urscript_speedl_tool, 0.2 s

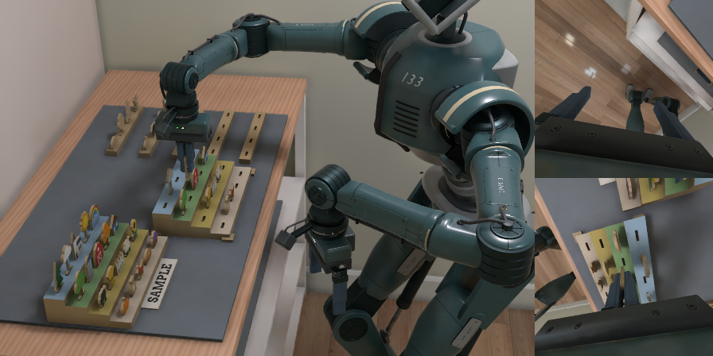R -197 992 1646, 0 100 0, -99 0 17, 4. L 81 999 1234, 0 100 0, -29 0 96, 110. Base. Camera 1129, -1 53 85, 100 2 0

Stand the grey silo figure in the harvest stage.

speedl(in_tool([0.004, -0.003, 0.148, 0.02, -0.04, -0.07]), a=5) # right
rq_move(255) # right
speedl(in_tool([0.000, 0.000, 0.000, 0.00, 0.00, 0.00]), a=5) # left
rq_move(0) # left
set_base([0.000, 0.000, 0.00])
